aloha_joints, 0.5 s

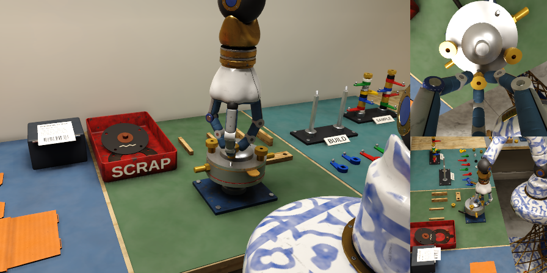R joints 46 23 52 128 -28 41 -170, 404 -6 135, 0 0 -100, -96 -26 0, 20, tips 0 -18 146, 16 9 146, -15 9 146. Torso joints 573. Base. Camera -65 379 429, 75 -52 -42, -56 -83 3
[0.809, 0.399, 0.902, 2.242, -0.488, 0.708, -2.972, 0.14, 0.000, -0.018, 0.146, 0.016, 0.009, 0.146, -0.015, 0.009, 0.146, 0.573, 0.000, 0.000, 0.000]

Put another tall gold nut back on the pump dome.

[0.846, 0.456, 0.955, 2.249, -0.585, 0.708, -2.884, 0.03, 0.000, -0.011, 0.143, 0.008, 0.005, 0.143, -0.006, 0.004, 0.141, 0.573, 0.000, 0.000, 0.000]
